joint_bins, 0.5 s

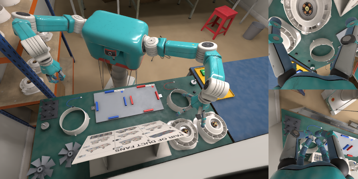R joints 116 48 -78 83 -66 99 145, 496 -130 177, -1 1 -100, -12 99 1, 20, tips 0 -18 122, 15 0 121, 0 15 122, -15 0 121. L joints 88 106 -71 86 -73 100 -49, 400 589 141, 1 -1 -100, 63 -78 1, 126, tips 0 91 111, 90 0 112, 0 -90 112, -91 0 111. Torso joints 267. Base. Camera 778 358 764, -53 -13 -84, -33 94 6

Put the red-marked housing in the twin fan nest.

128 128 128 128 128 128 128 57 128 128 128 128 128 128 128 128 128 128 128 128 112 108 122 28 113 125 76 255 128 128 128 128 128 128 128 128 128 128 128 128 128 128 128 128
